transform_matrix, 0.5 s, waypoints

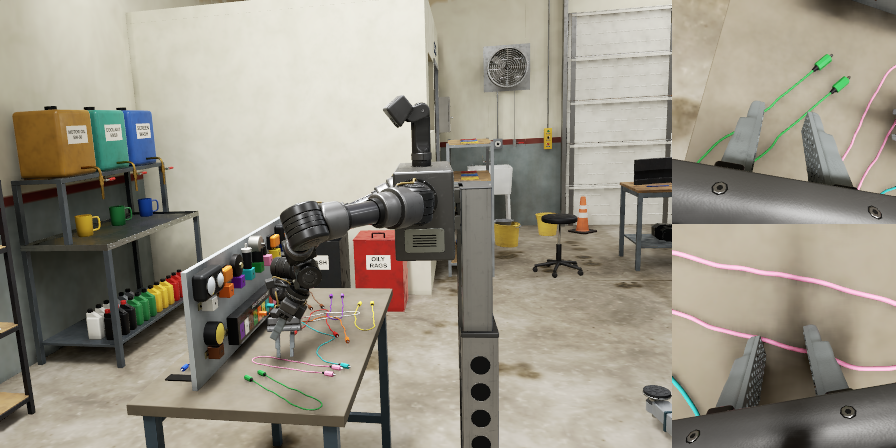R 516 99 827, -5 34 -94, 99 13 0, 33. L 478 320 983, 50 0 -87, 0 -100 0, 33. Base. Camera 23 1906 1584, 16 -97 -17, -99 -15 -5
right matrix: -0.121 0.992 -0.047 0.516 0.932 0.130 0.337 0.099 0.340 -0.003 -0.940 0.827; gripper: 0.033
left matrix: 0.866 0.002 0.501 0.478 0.002 -1.000 0.001 0.320 0.501 0.000 -0.866 0.983; gripper: 0.033
base: 0.000 0.000 0.000

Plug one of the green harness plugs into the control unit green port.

right matrix: -0.121 0.992 -0.047 0.494 0.933 0.130 0.337 0.093 0.340 -0.003 -0.940 0.874
left matrix: 0.864 0.003 0.503 0.478 0.004 -1.000 0.000 0.320 0.503 0.002 -0.865 0.983
